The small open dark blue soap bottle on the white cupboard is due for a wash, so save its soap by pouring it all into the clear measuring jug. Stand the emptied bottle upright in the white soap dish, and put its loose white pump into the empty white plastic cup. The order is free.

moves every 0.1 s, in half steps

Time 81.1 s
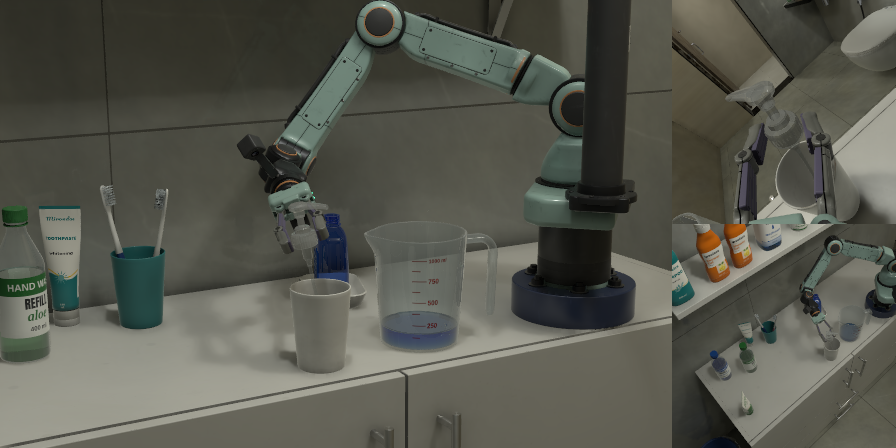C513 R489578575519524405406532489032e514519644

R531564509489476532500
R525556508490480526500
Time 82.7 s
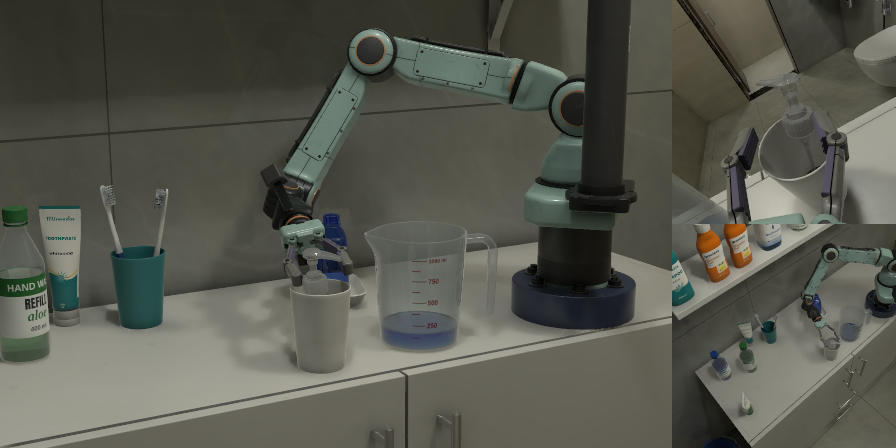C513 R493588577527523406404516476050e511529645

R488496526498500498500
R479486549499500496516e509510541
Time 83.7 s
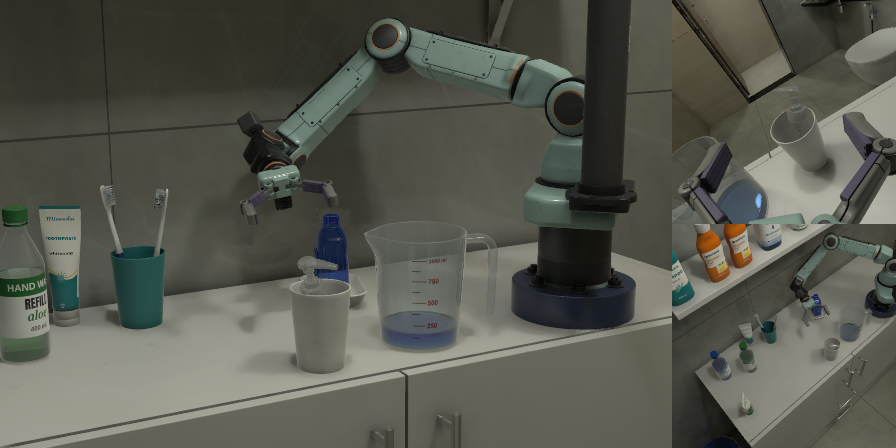C513 R484574596524523406404518479092e518527661

hold
hold
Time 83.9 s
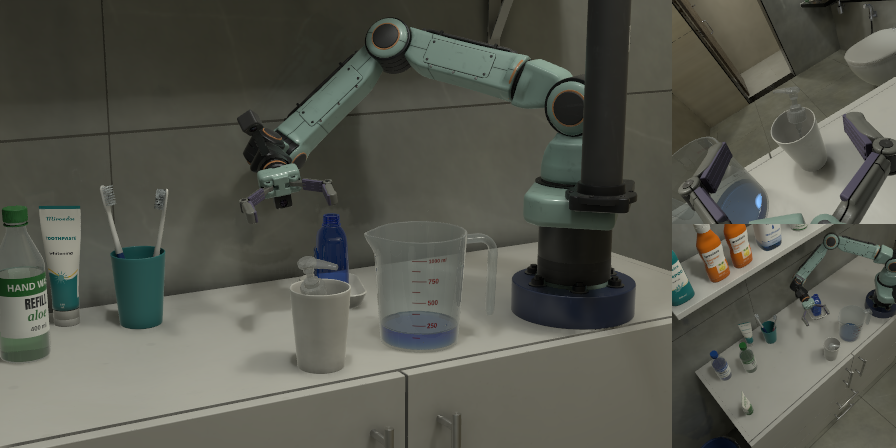C513 R484573596524523406404518480092e518527662

hold
hold
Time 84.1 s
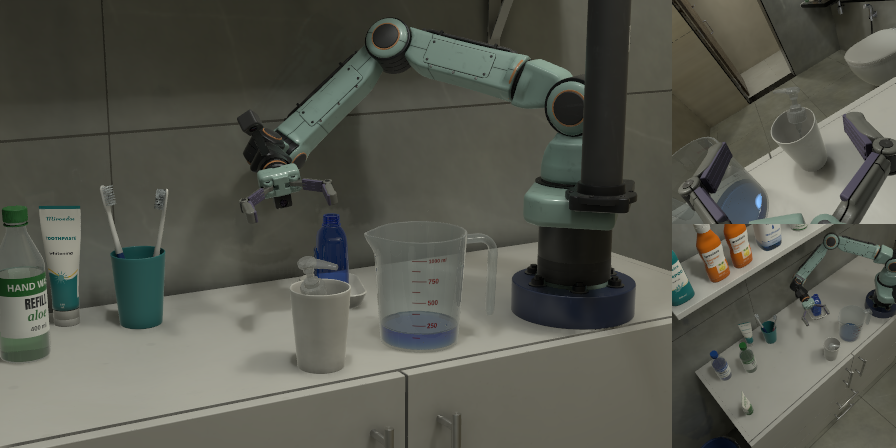C513 R484573596524523406404518480092e518527662

R500500500
hold
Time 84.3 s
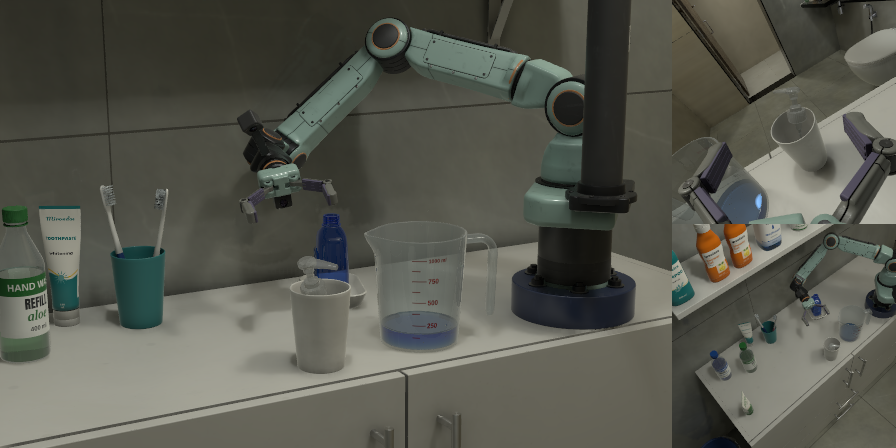C513 R484573596524523406404518480092e518527662

hold
hold
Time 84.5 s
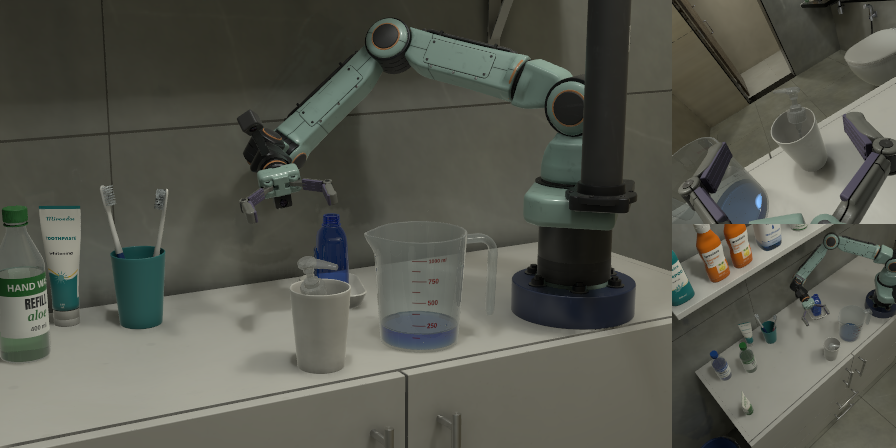C513 R484573596524523406404518480092e518527662

hold
hold
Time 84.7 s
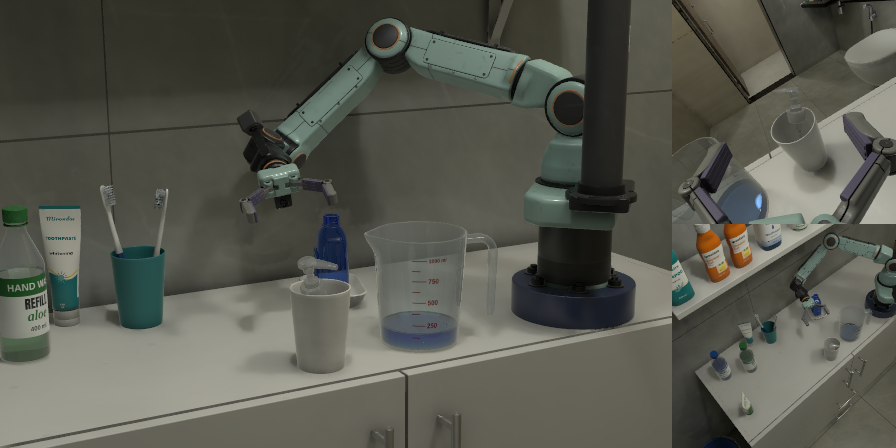C513 R484573596524523406404518480092e518527662

hold
hold
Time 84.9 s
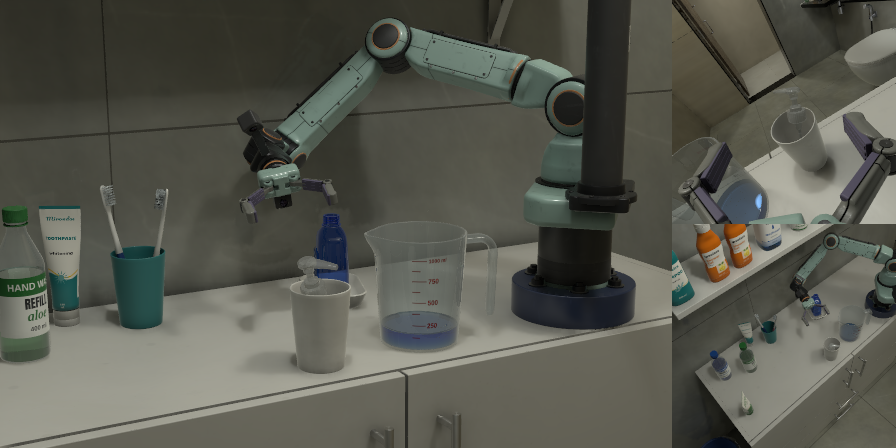C513 R484573596524523406404518480092e518527662

hold
hold
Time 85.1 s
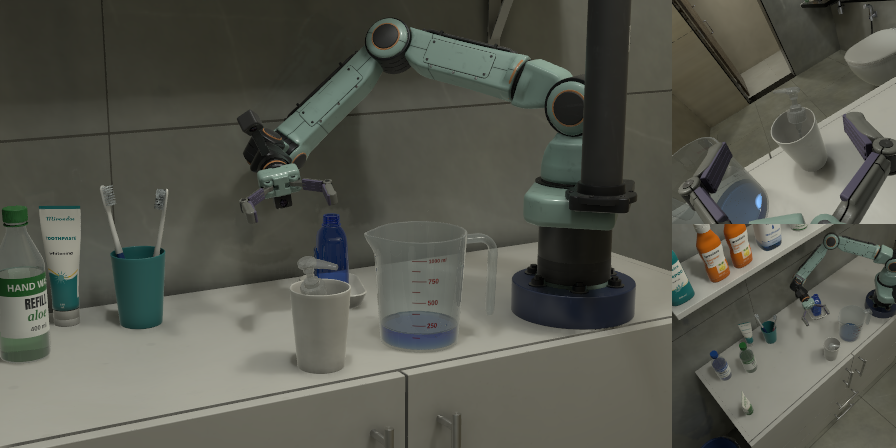C513 R484573596524523406404518480092e518527662

done
